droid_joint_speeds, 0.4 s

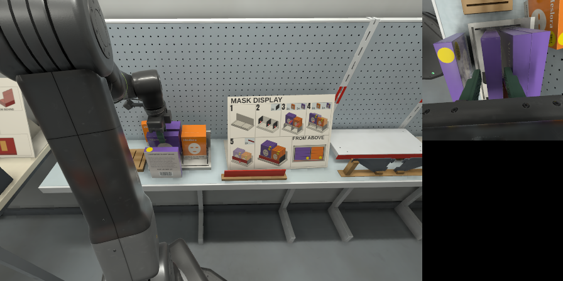R joints 21 25 93 -2 55 -76, 464 -236 161, 10 -7 -99, 82 -57 12, 37. Torso joints 385. Base. Head -36 42. Camera -102 -50 653, 60 -43 -67, -59 -81 0

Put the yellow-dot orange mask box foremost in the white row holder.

[0.00, -0.02, -0.01, 0.00, 0.03, 0.00, 0.65, 0.000, 0.000, 0.000, 0.000, 0.00, 0.00]
